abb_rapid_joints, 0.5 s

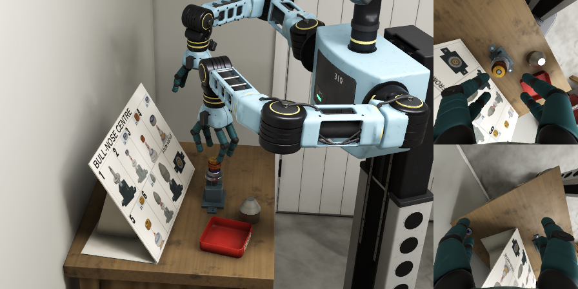R joints 77 96 -70 128 -84 95 82, 342 -377 200, 0 0 -100, -65 76 0, 112, tips 19 -66 131, 19 66 131, -19 66 131, -19 -66 131. L joints 94 0 -91 87 -86 89 -154, 386 -98 174, -1 1 -100, -47 88 1, 52, tips 19 34 131, 19 -34 131, -19 -34 131, -19 34 131. Torso joints 752. Base. Camera 895 1344 1108, -29 -81 -52, -95 33 2
T_ROB_R: MoveAbsJ [77.4,96.3,-69.7,127.8,-84.2,95.5,81.6], vmax, fine, tool0;
T_ROB_R: g_MoveTo 111.7;
T_ROB_R: Set_thumb [18.6,-65.9,131.1];
T_ROB_R: Set_index [18.6,65.8,131.2];
T_ROB_R: Set_middle [-18.6,65.8,131.2];
T_ROB_R: Set_ring [-18.6,-65.8,131.2];
T_ROB_L: MoveAbsJ [93.7,-0.5,-90.9,87.1,-86.0,89.5,-154.2], vmax, fine, tool0;
T_ROB_L: g_MoveTo 51.6;
T_ROB_L: Set_thumb [18.8,33.7,130.9];
T_ROB_L: Set_index [18.6,-34.1,131.1];
T_ROB_L: Set_middle [-18.6,-34.3,131.1];
T_ROB_L: Set_ring [-18.6,34.1,131.0];
Set_torso [751.9];
Set_base [0.0,0.0,0.0];

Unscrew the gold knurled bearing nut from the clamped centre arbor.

T_ROB_R: MoveAbsJ [77.4,96.3,-69.7,127.8,-84.2,95.4,81.6], vmax, fine, tool0;
T_ROB_R: Set_thumb [18.6,-65.8,131.2];
T_ROB_R: Set_index [18.6,65.7,131.2];
T_ROB_R: Set_middle [-18.6,65.7,131.2];
T_ROB_R: Set_ring [-18.6,-65.7,131.2];
T_ROB_L: MoveAbsJ [92.3,-3.0,-92.1,82.9,-87.6,87.9,-160.7], vmax, fine, tool0;
T_ROB_L: g_MoveTo 51.8;
T_ROB_L: Set_thumb [19.4,34.3,131.1];
T_ROB_L: Set_middle [-18.6,-35.0,131.2];
T_ROB_L: Set_ring [-18.6,34.7,131.1];
Set_base [-0.2,0.0,0.0];
